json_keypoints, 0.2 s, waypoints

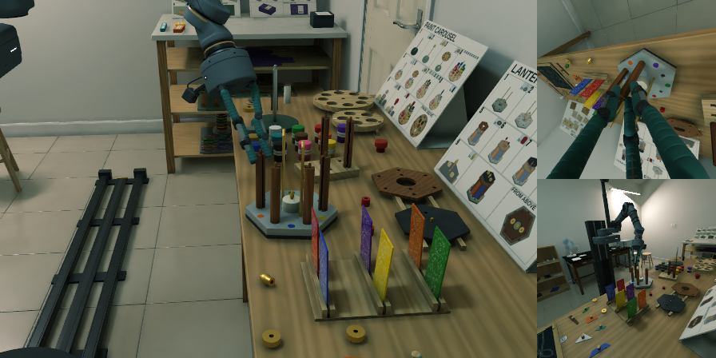R 638 -83 955, 29 -51 -81, -39 71 -59, 23. Base. Camera 564 -1033 1360, 9 90 -43, 100 -10 0
{"arm": {"points": [603.2, -21.1, 1052.6, 645.8, -97.7, 967.9, 629.2, -67.5, 942.9]}, "base": [0.0, 0.0, 0.000]}

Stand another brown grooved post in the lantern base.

{"arm": {"points": [603.2, -21.1, 1048.6, 644.9, -96.0, 962.5, 630.2, -69.2, 940.3]}, "base": [0.0, 0.1, 0.000]}
